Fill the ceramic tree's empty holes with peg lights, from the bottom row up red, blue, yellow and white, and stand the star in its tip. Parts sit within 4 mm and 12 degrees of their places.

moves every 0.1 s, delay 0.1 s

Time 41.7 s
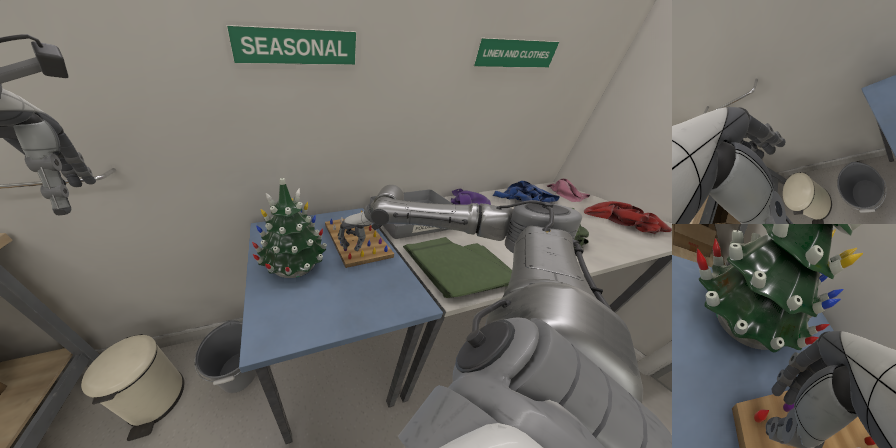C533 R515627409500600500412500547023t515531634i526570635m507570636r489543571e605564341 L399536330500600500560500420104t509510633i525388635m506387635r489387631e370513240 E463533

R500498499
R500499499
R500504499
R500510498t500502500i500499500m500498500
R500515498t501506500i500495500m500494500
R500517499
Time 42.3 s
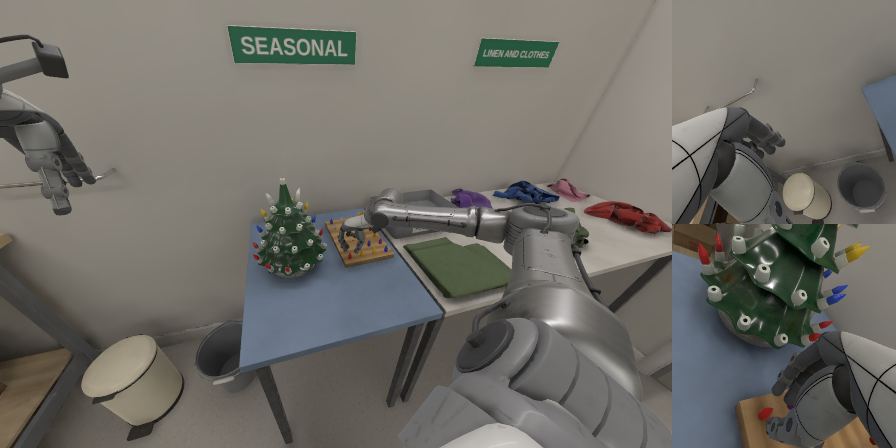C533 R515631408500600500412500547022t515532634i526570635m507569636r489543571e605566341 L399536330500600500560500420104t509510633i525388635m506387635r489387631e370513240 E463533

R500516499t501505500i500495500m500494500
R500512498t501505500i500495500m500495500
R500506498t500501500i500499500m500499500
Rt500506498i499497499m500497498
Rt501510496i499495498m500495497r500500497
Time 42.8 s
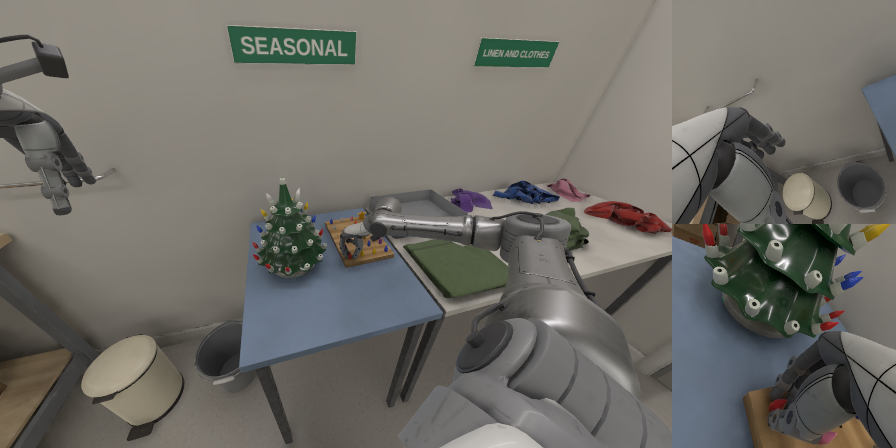C533 R515638408500600500412500547008t517538635i526564636m507562636r489543571e604571341 L399536330500600500560500420104t509510633i525388635m506387635r489387631e370513240 E463533

Rt501507498i499496499m500497499
Rt500506498m500498499r500500497
R500497499t500507498i499494498m500498499r500500497
R500492499t500509497m500497499r500500497
R500484499t500509497r500500497
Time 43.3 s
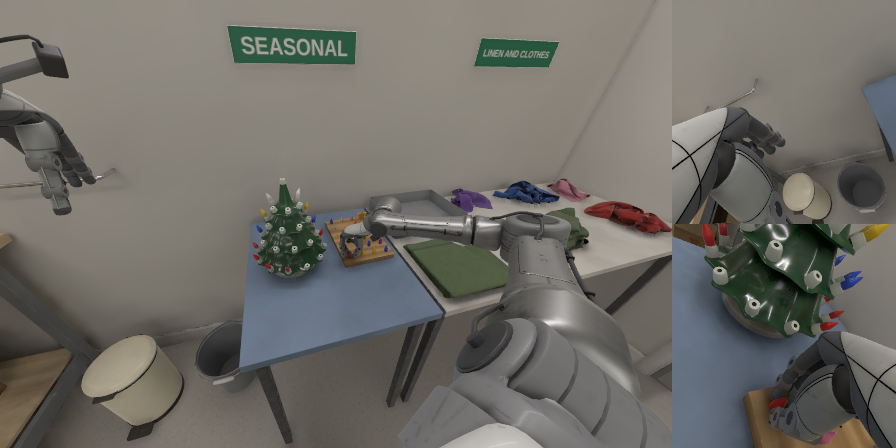C533 R515636409500600500412500547005t517541634i526563635m507559634r489544566e604570341 L399536330500600500560500420104t509510633i525388635m506387635r489387631e370513240 E463533

R499470497501499500500t500509497r500501497
R498460494501497501500t500509497i498494498r500501497
R496465487502491502500t500509497r500501497
R493477480504485503500t500511497i498493498m499496499r500501498
R492487478505482503500t500513496i499492497m499496498r500501498
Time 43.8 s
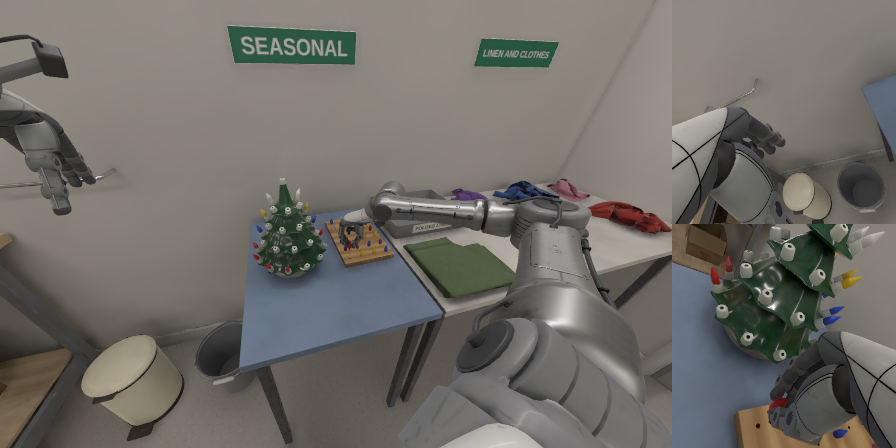C533 R514622405498600503408497538004t517541633i525563635m507559634r489545562e606561341 L399536330500600500560500420104t509510633i525388635m506387635r489387631e370513240 E463533

R492493478505482503500t501514495i499491497m500495498r500501499
R491495478506482503500t500514495i498490497r500501499
R490495478506482503500t500514495i498489496
R489495478506483503500t500513495
R488495479506483502500t500513495i498489496
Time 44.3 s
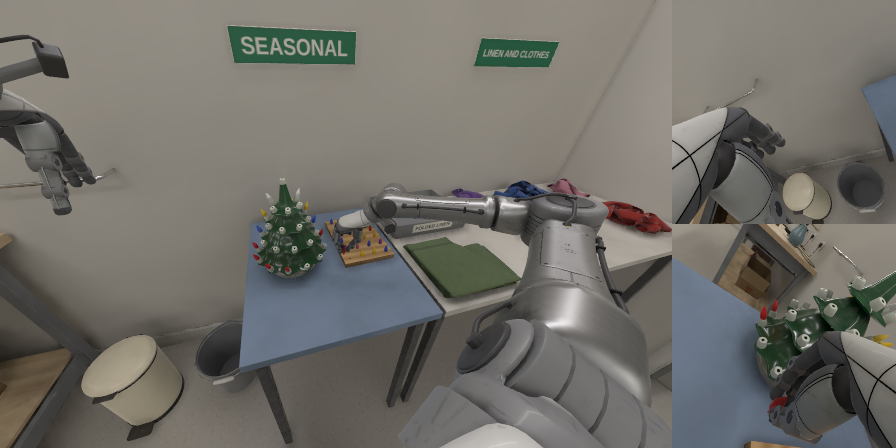C533 R508618394490599513401489504002t517542633i526563635m507557634r489546560e609558338 L399536330500600500560500420104t509510633i525388635m506387635r489387631e370513240 E463533

R488495480506482502500t500512496i498490497
R487495480507482502500t500509497i498492497m500499499
R486495481507483501500t500510497i498491497m500498499
R485495482507483500500t499506498i498493498m499500500
R484495483508483500500t499506498e490509508
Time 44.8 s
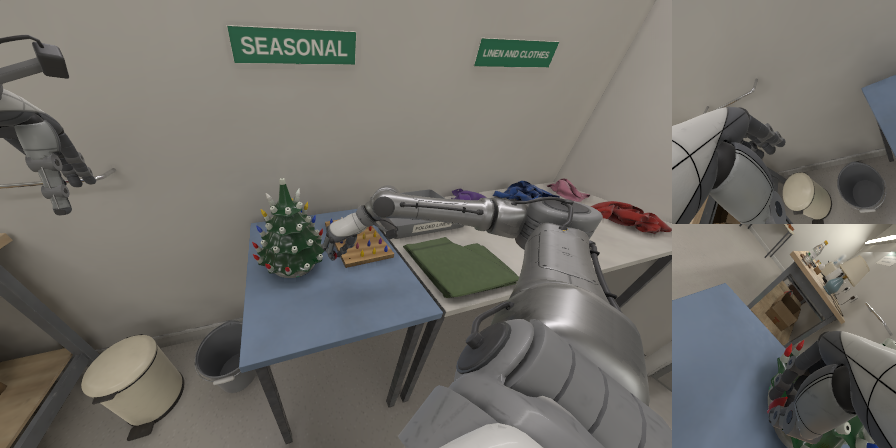C533 R501616384481596521405488470003t517542634i527563635m507558634r489546560e608561339 L399536330500600500560500420104t509510633i525388635m506387635r489387631e370513240 E463533

R482495485509483501500t499506498e488510509
R478495489509483500500t499506498
R475496493508484499500t499506498m501500500
R471499498508485499500t499508498
R471503502507487500500t499509497i498492497m500499499
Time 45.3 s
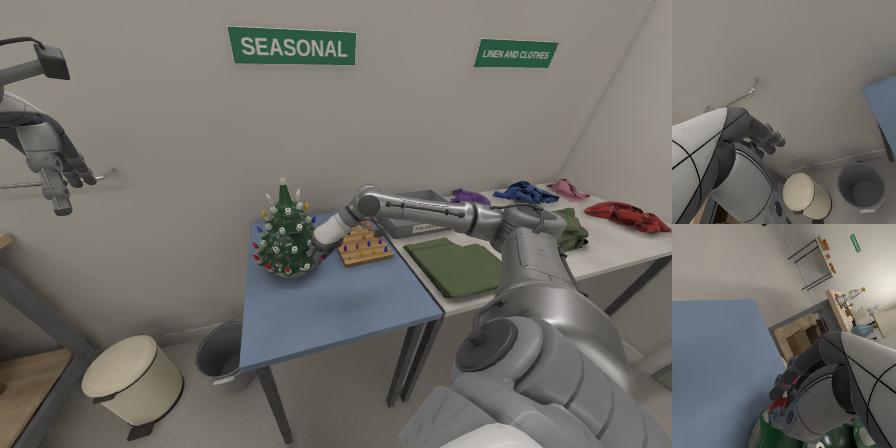C533 R488614379474592529420496440003t517541634i526563636m506558634r489546560e600567344 L399537330500600500560500420104t509510633i525388635m506387635r489387631e370513240 E463533

R480507504505492500500t499509497
R490509504502497500500t499508498i498493498m500499500
R496506501501499500500t499506498m500501501
Rt499505499
Rt499504499i499495498r500500501
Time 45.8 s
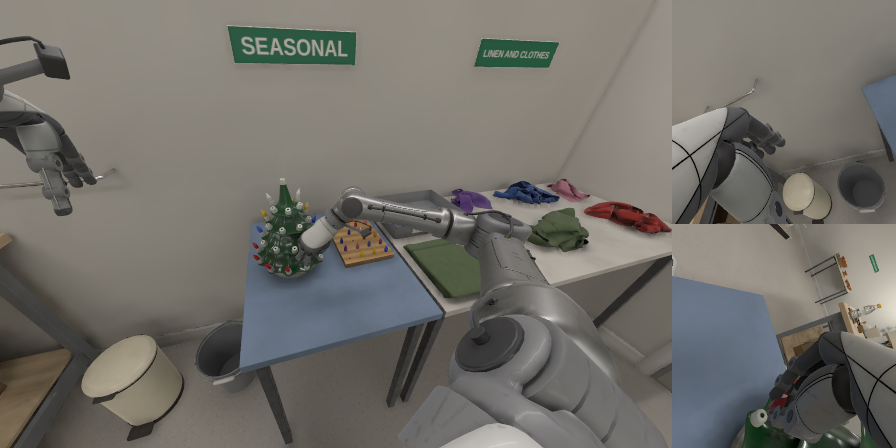C533 R481618381471590532427500432003t517541634i526563636m506558634r489546560e591575349 L399537330500600500560500420104t509510633i525388635m506387635r489387631e370513240 E463533

Rt498503499m501501500r500500502
R500499499t499502499i499496499m501502501r500499503
R499502500t499502499i499497499r500499503
R498505500499500499500t499503499i499496499r500499503
R498506501t499503499
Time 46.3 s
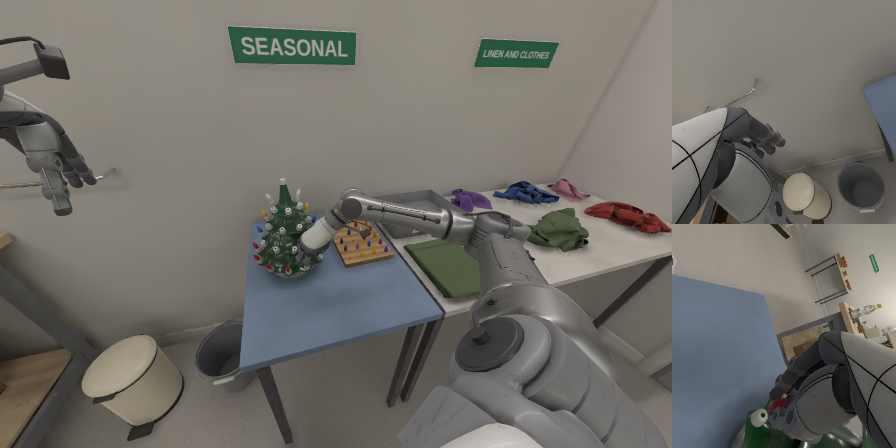C533 R480619382471590532427500432005t517540634i526563636m507559635r489545564e591575349 L399537330500600500560500420104t509510633i525388635m506387635r489387631e370513240 E463533

R498506502500501499500t499503499i499495498
R498505501t499504499
R499504500t499504499
R499502500500500500500t499505499m499500500r500500499
Rt499506498i499495498r500500498
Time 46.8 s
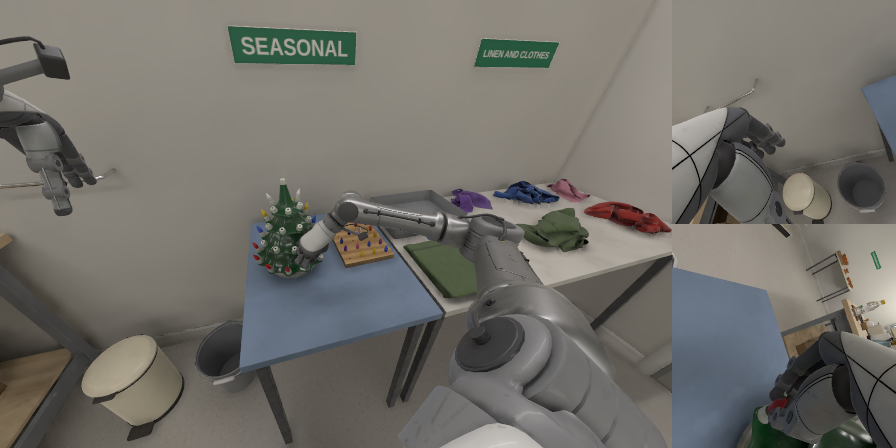C533 R480623383472591531426501432005t517540634i526563635m507559635r489545565e589577350 L399537330500600500560500420104t509510633i525388635m506387635r489387631e370513240 E463533

Rt499506498
Rt499505499m501500500
Rt499506498i499494498m501499499r500501499
R500501499t499507498r500501498
R499503500t499505499i499495499
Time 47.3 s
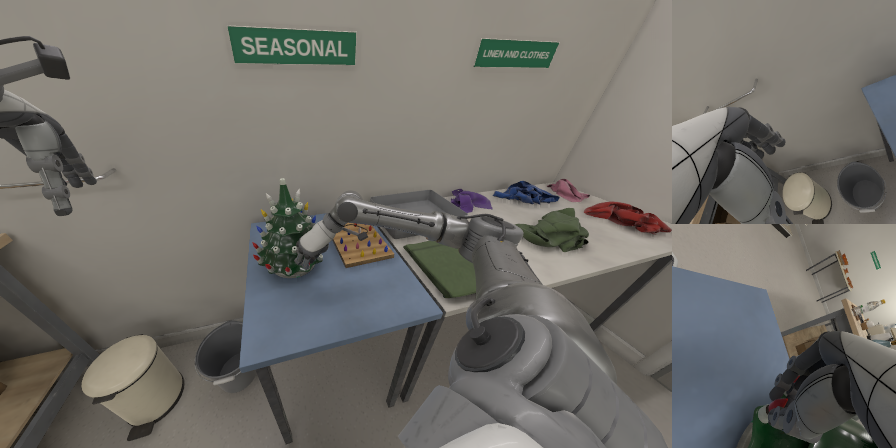C533 R479623383472591531426501432004t517541634i526563635m507559634r489546563e589578350 L399537330500600500560500420104t509510633i525388635m506387635r489387631e370513240 E463533

R499503500t500502499i499499499m499500500r500499500
R499501500t500499500i500501500m500500501r500499502
Rm500501501
Rt500499500i500501500m500502500r500500501
Rt500499500
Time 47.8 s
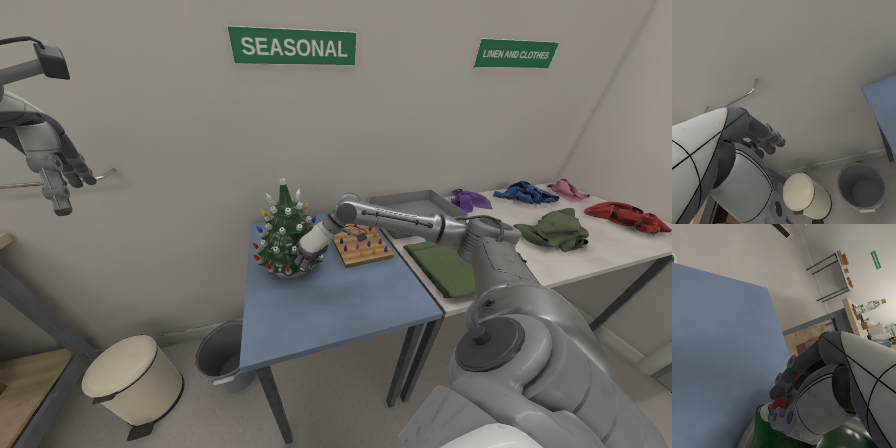C533 R479624384472591531426501432006t517539634i526564635m507559635r489545563e588579350 L399537330500600500560500420104t509510633i525388635m506387635r489387631e370513240 E463533

R500499498t499496500i500503500m500504500
R501493496t499493500i500507500m500509501r500499502
R504485494t499493500m500509501r500499505
R510475491499501500500i499504500r500499506
R516470489498504500500i499500500r500499505
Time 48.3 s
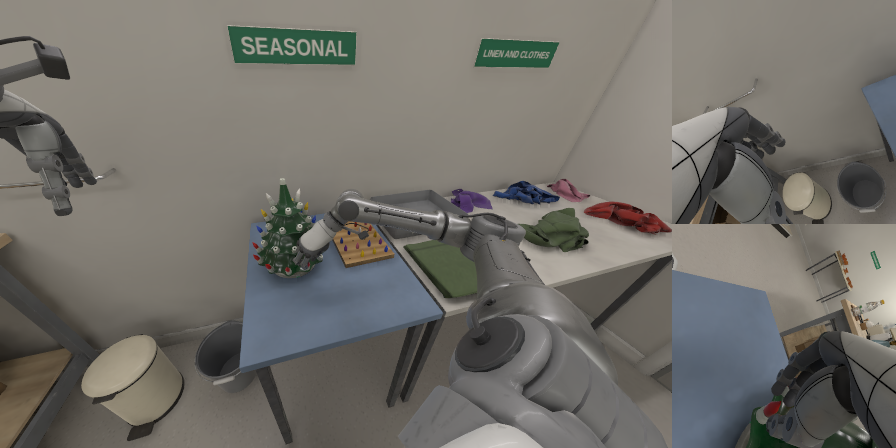C533 R480620382472591531426500432021t516532634i526571635m506569635r489544567e589577350 L399537330500600500560500420104t509510633i525388635m506387635r489387631e370513240 E463533

R523480496495509500500
R528493505492514501500r500500502
R529500510491517501500
R528502512492517500500e519484488
R526502514492517500500
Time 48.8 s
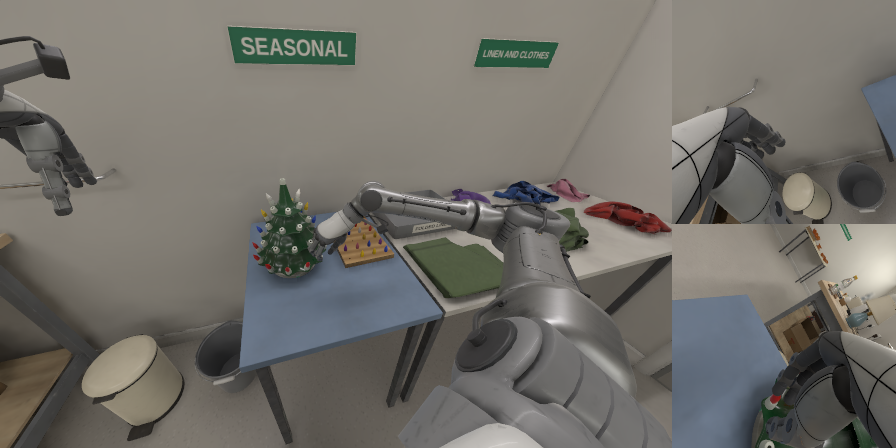C533 R494614383478594525413493452023t515531634i525570635m506570636r489543571e601567344 L399536330500600500560500420104t509510633i525388635m506387635r489387631e370513240 E463533

R523501515492517500500
R520502517493517500500
R518502520493517500500
R516502521493518500500
R516502521494518499500
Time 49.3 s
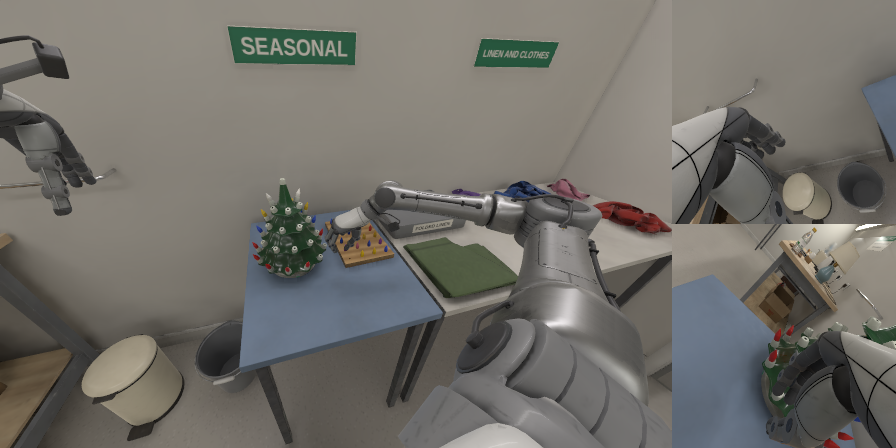C533 R506615393484597517402487484023t515531634i525570635m506570636r489544571e608560339 L399536330500600500560500420104t509510633i525388635m506387635r489387631e370513240 E463533

R516502522495518499500
R515501523495518499500
R515501523496518499500
R515502523496518499500
R516502524496518499500
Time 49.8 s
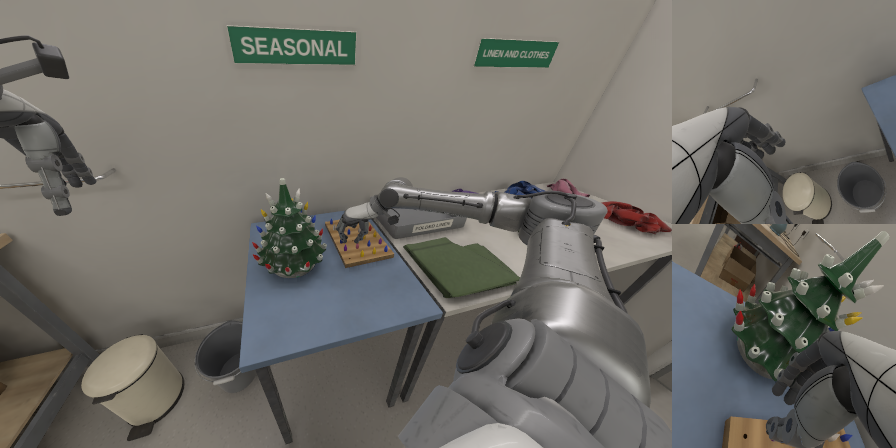C533 R515617406491599510403489520023t515531634i525570635m506570636r489544571e608558339 L399536330500600500560500420104t509510633i525388635m506387635r489387631e370513240 E463533

R515501525497518499500
R515502526497518499500
R515502526497519499500
R515502526497519498500
R514501527498518498500
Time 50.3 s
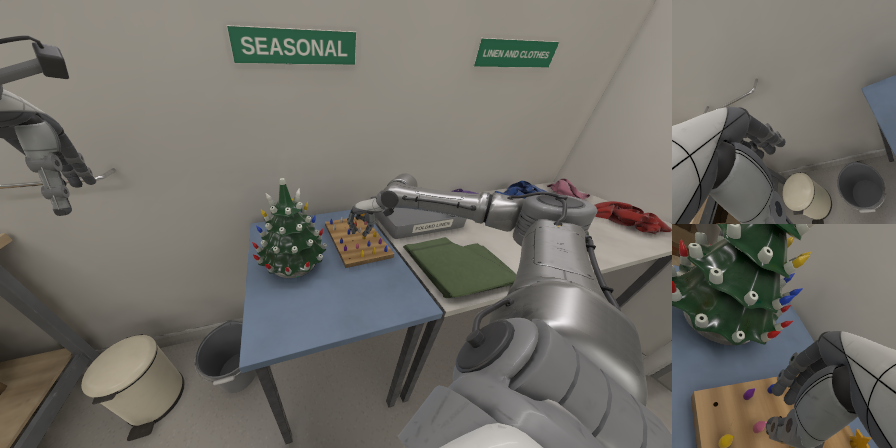C533 R525619423495600504418494556023t515531634i525570635m506570636r489544571e606560341 L399536330500600500560500420104t509510633i525388635m506387635r489387631e370513240 E463533

R514502528499519499500
R514502528499519499500
R515502529499519498500e485509511
R514502529499519498500
R513501529499518499500
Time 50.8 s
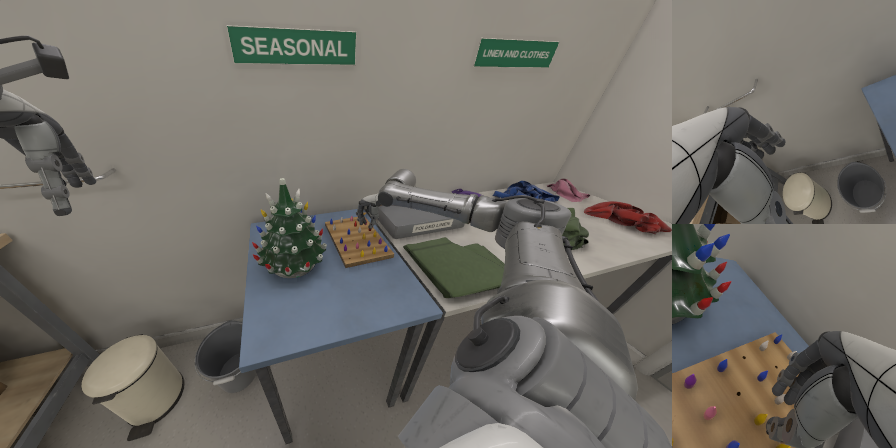C533 R533621437498600501440498580023t515531634i525570635m506570636r489544571e601564344 L399536330500600500560500420104t509510633i525388635m506387635r489387631e370513240 E463533

R513502530500518499500
R513505529500518499500
R512509526500517498500
R507512516501511498500
R502512507501505499500
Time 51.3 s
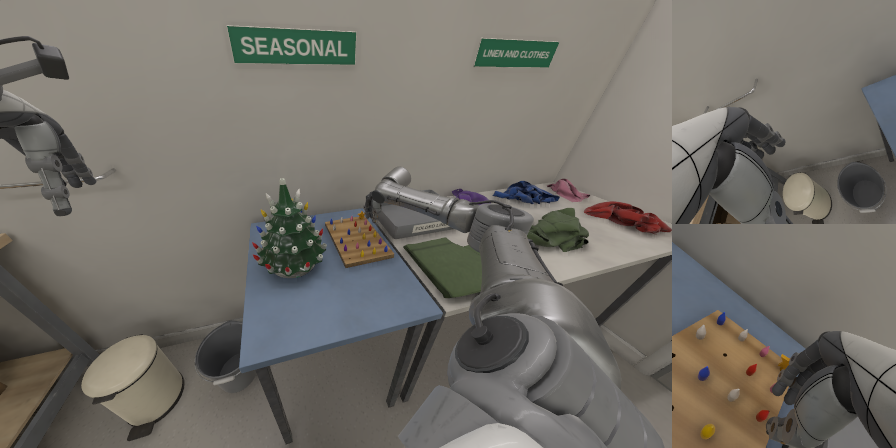C533 R540625453499600499469501595023t515531634i525570635m506570636r489544571e591570350 L399537330500600500560500420104t509510633i525388635m506387635r489387631e370513239 E463533

R501506501
hold
hold
R499499498
hold
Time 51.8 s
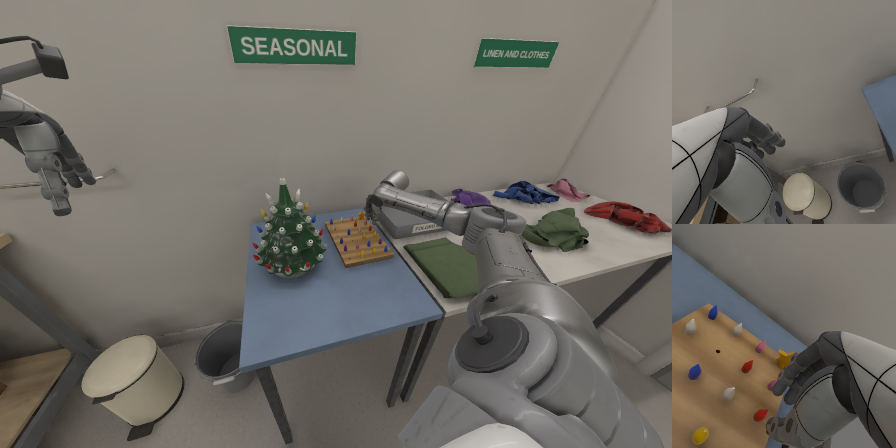C533 R540627454500600500471500596023t515531634i525570635m506570636r489544571e589572351 L399536330500600500560500420104t509510633i525388635m506387635r489387631e370513240 E463533

hold
hold
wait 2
R499505499
R499511499t500502500i500499500m500498500
R499516498t501505500i500495500m500495500
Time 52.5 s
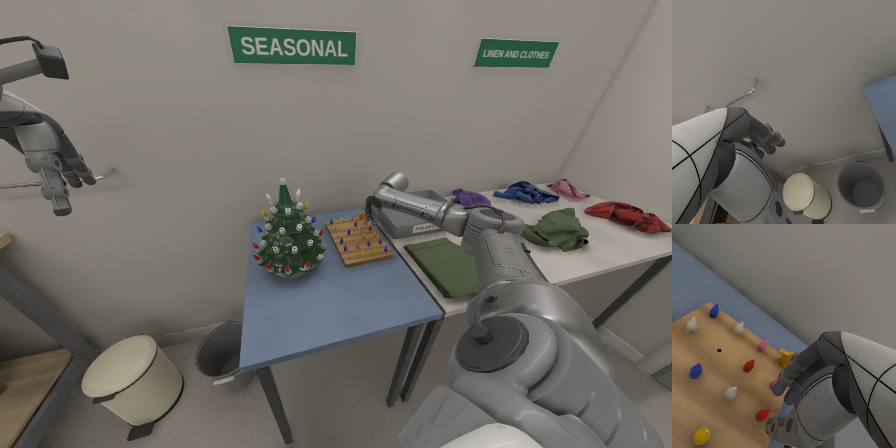C533 R540629454500600500471500596023t515531634i525570635m506570636r489544571e589573351 L399536330500600500560500420104t509510633i525388635m506387635r489387631e370513240 E463533

R500518498m500495500
R501516499t501504500i500495500m500494500
R500512498t501504500i500495500m500495500
R499506498t501504500i500495500
Rt500501499i500499499m500498499
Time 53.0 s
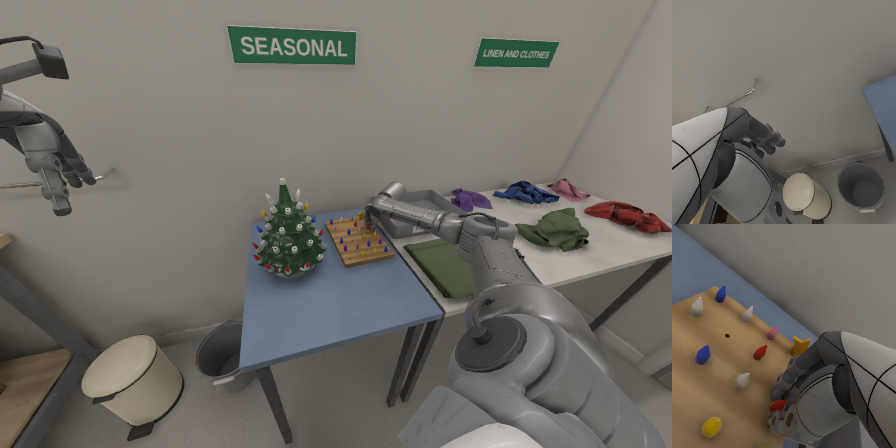C533 R540638454500600500471500596008t516538634i526563636m506562636r489544571e587578351 L399537330500600500560500420104t509510633i525388635m506387635r489387631e370513239 E463533

Rt500507498i499497499m500496498r500500499
Rt501513496i499494498m500493497r500500497
Rt501516495i499493498m500493497
R500497498t501512496r500500497
R500491498t500509497m500496498r500500497
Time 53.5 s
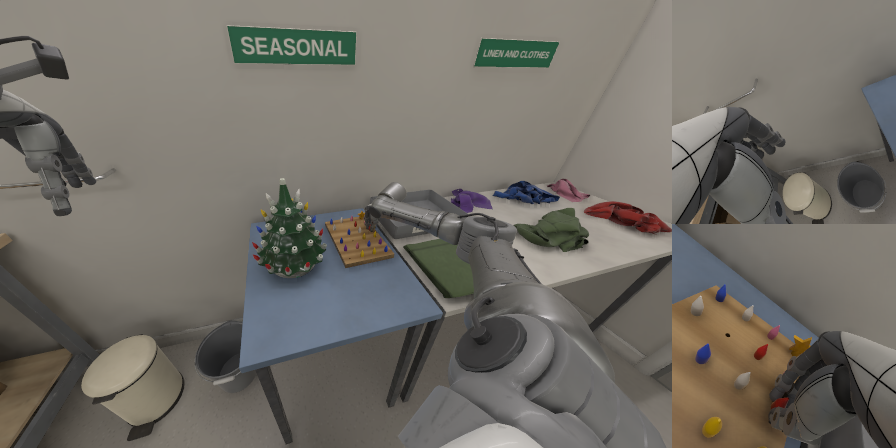C533 R540638454500600500471500596004t517541633i526562635m507559635r489544568e587578351 L399537330500600500560500420104t509510633i525388635m506387635r489387631e370513239 E463533

R500483498t500508497r500500497
R499471496501501500500t500509497r500500497
R496462492501502501500t500509497r500501497
R490465478501506502500t500510497r500501497
R483475463501510503500t501512496i498493497m500495498r500501497e522488488
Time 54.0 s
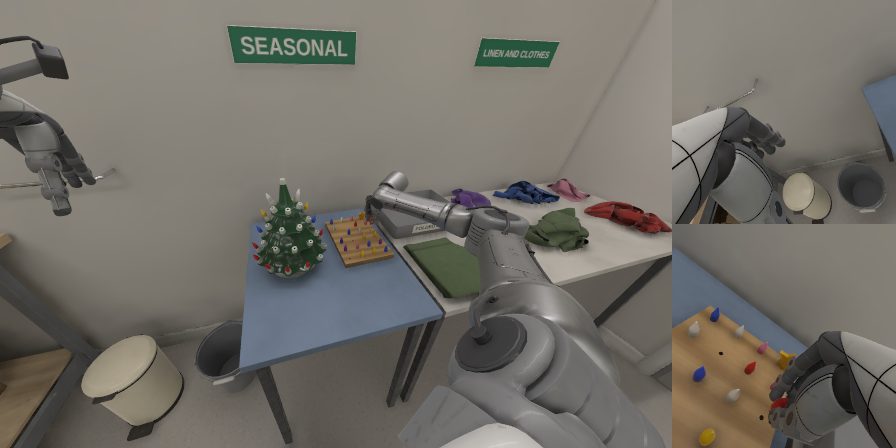C533 R539625452499600501474499597004t517540634i526562635m507559634r489544564e590573350 L399537330500600500560500420104t509510633i525388635m506387635r489387631e370513239 E463533

R478485454502513505500t501514495i498492497e522492487
R476492452502514506500t501514495m499494497r500501498
R474495452502515507500t501514495i498491497
R473495453503515509500t501514495r500502499
R471495453503515510500t501514495m500495498
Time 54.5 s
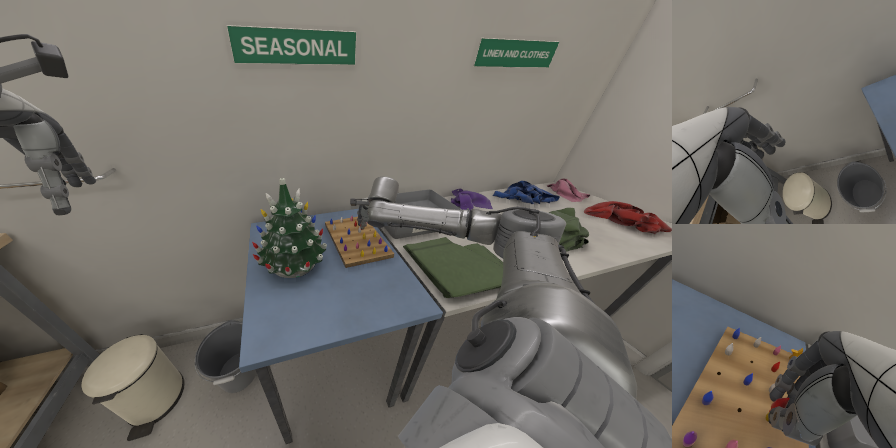C533 R526618428490599508500492600003t517541633i525562635m506558634r489546560e602569343 L399536330500600500560500420104t509510633i525388635m506387635r489387631e370513240 E463533

R470495454502515510500t500514495
R469495457502515510500t500514495
R468495458502514511500t500514495e483527505
R467495460501514512500t500514495e479529506
R466496463501514512500t500514495e473533507
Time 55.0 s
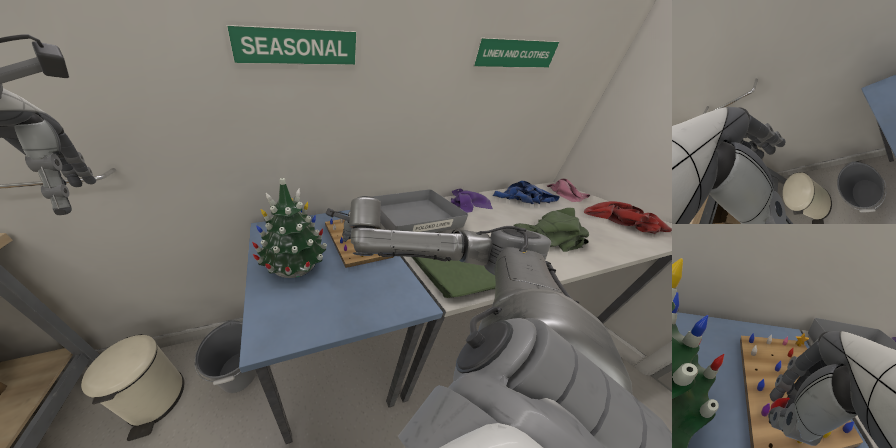C533 R509615405474595519530489595003t517541633i525562635m506558634r489547560e600580342 L399536330500600500560500420104t509510633i525388635m506387635r489387631e370513240 E463533

R467500468501512511500t500514495e469535506
R470505474501510510500t500514495e469533504
R478509485500506506500t500514495e476522503
R487510494t500511496i499492497m500496498
R495507498499500501500t499509497i499493498m500498499
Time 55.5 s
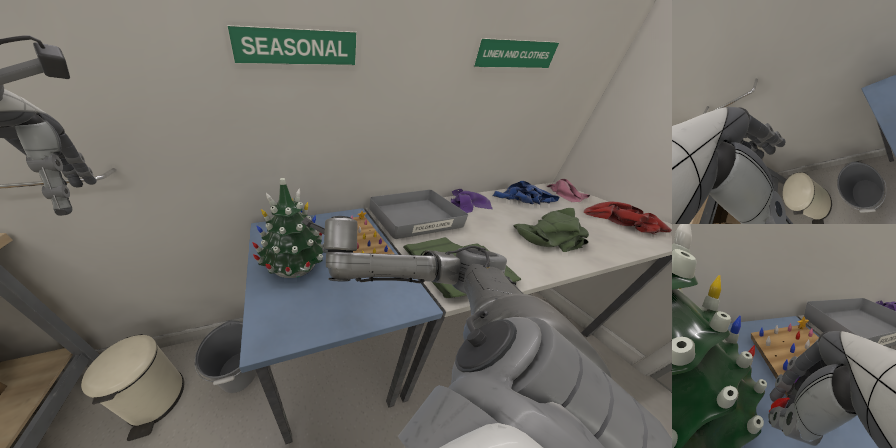C533 R493618393462589526548494588003t517541633i525562635m506558634r489547560e585597345 L399536330500600500560500420104t509510633i525388635m506387635r489387631e370513240 E463533

Rt499509497
R500499498500500500500t499509497
Rt499509498m500497499
Rt499509497
R499500499t499510497
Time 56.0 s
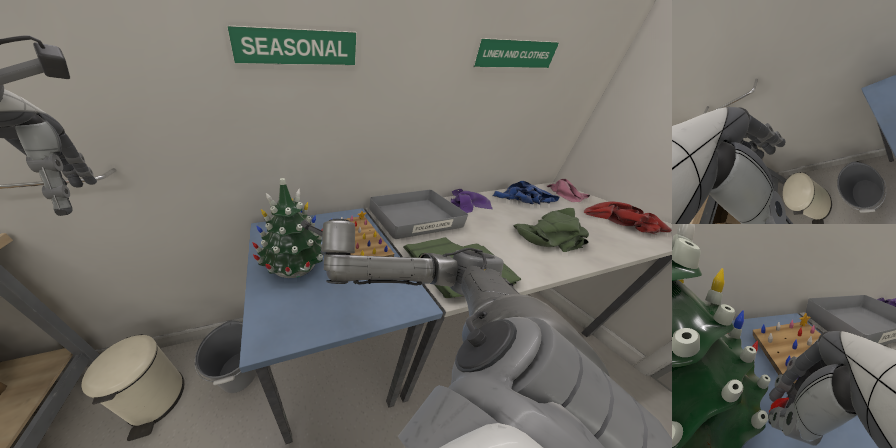C533 R493619393462589526548495588004t517540634i526562635m507559635r489547560e585598344 L399536330500600500560500420104t509510633i525388635m506387635r489387631e370513240 E463533

R498502500t499509497
R496504500t499508498
R496505500t499508498
R496506500t499508498
R497506500t499507497i499494498m500498499
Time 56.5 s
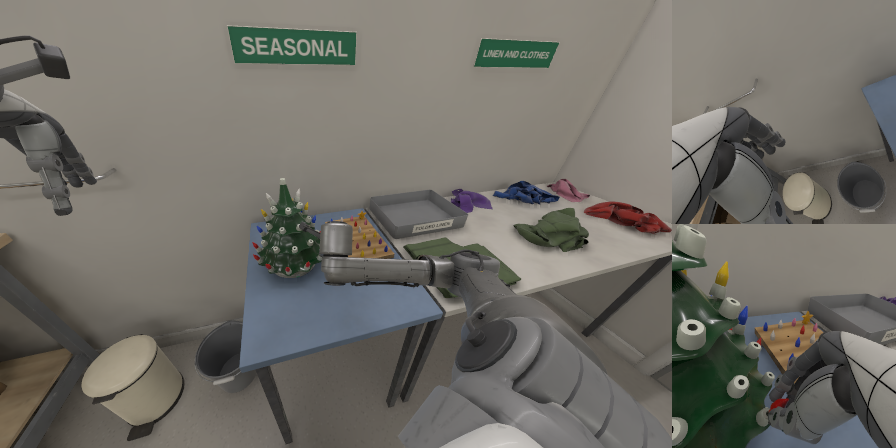C533 R491621394462589526548495588004t517540634i526562635m507559635r489547560e583599344 L399536330500600500560500420104t509510633i525388635m506387635r489387631e370513240 E463533

R497504500t499506498i499496499m500499500
Rt498505498r500499501
R500500499t499506498i499495498
Rt499506498
Rt499506498
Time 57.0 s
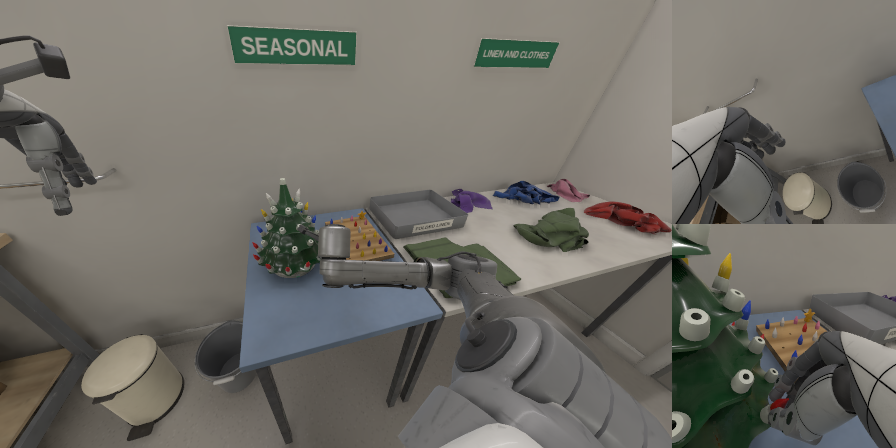C533 R490623394462589526548495588005t517540634i526562635m507559635r489546561e582600344 L399536330500600500560500420104t509510633i525388635m506387635r489387631e370513240 E463533

Rt499508498i499494498m500498499
R498501499t499509498m500497499
R498503499t499507498i499495499m500498499
R498503499t500502500i499498500m500499500
Rt500499500i499500500m500501500
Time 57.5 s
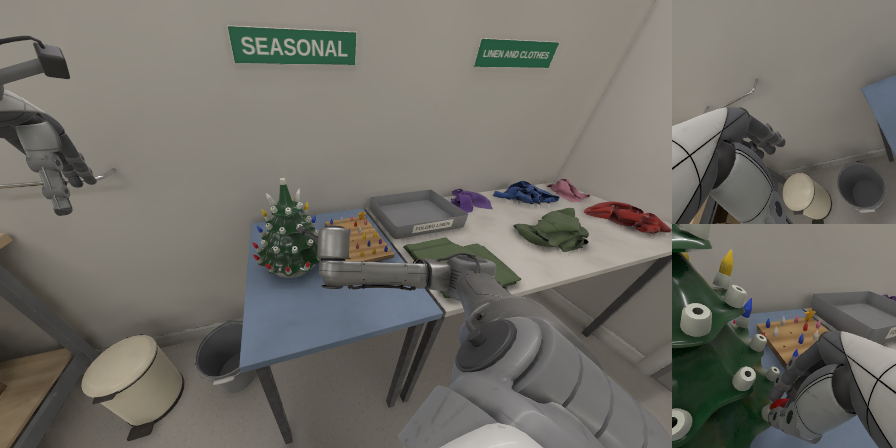C533 R490625394462589526548495588004t517540634i526562636m507559635r489546561e582601344 L399536330500600500560500420104t509510633i525388635m506387635r489387631e370513240 E463533

R499500499i500501500
Rt500499499i500501499m500501500
Rt500498499i500501499m500502500
R500499499t499496499i500503499m500504500
R502494498t499493500i500507500m500511500r500499503
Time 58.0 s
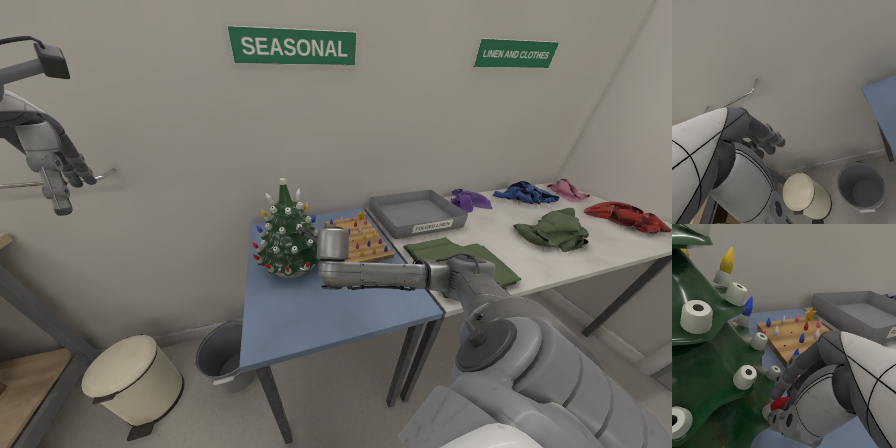C533 R490625394462589526548495588008t517538634i526564635m507560635r489546561e582601344 L399536330500600500560500420104t509510633i525388635m506387635r489387631e370513240 E463533

R506487497i500507500m500512500r500499506
R511477496t499496501i500504501m500507501r500498507
R517471499500500498500m500501500r500499506e512480505
R525479512498498495500m500499500r500499504e518473504
R530492527496496491500e520472502
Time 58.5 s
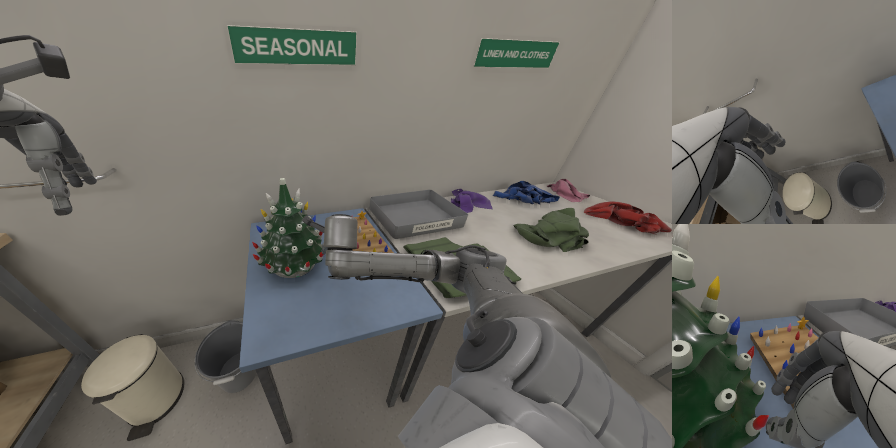C533 R496615395464590526547494588024t515531634i526571636m507571635r489544569e586596345 L399536330500600500560500420104t509510633i525388635m506387635r489387631e370513240 E463533

R529500537495496490500r500500502e513474503
R526503543495496489500r500500501
R522504545495495489500
R519504546495495490500
R517504547496495491500
